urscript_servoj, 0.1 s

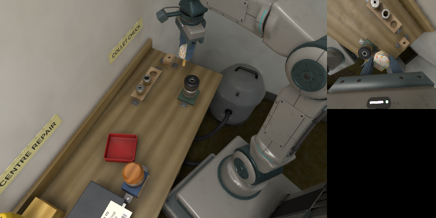R joints 19 1 11 100 0 78 103, 453 -61 172, 1 0 -100, 93 -37 1, 43. Torso joints 348. Camera 94 375 695, 38 -37 -85, -66 -75 3
servoj([0.3391, 0.0191, 0.1895, 1.7512, -0.0049, 1.3605, 1.8042])
rq_move(155)
set_torso([0.348])

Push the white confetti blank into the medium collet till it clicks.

servoj([0.3367, -0.1027, 0.1843, 1.8618, 0.0187, 1.3753, 1.7960])
rq_move(177)
